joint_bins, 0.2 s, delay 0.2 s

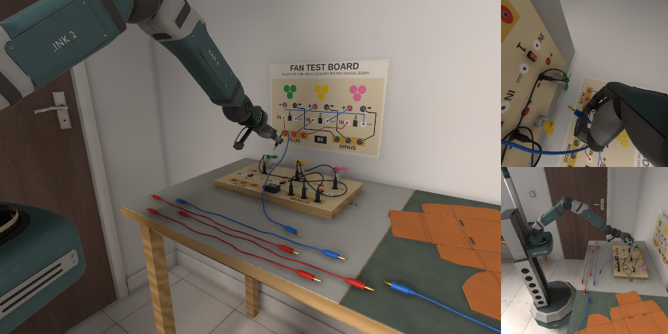R joints 14 50 84 -18 -63, 794 -212 144, 45 -67 -59, 85 52 6, 0, tips 18 36 106, 19 55 108, 7 45 62. Torso joints 596. Base. Camera -124 -415 364, 90 30 -31, 31 -95 -3

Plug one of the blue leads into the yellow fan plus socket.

129 144 121 118 126 0 128 128 128 128 128 128 128 128 128 128 128 128 128
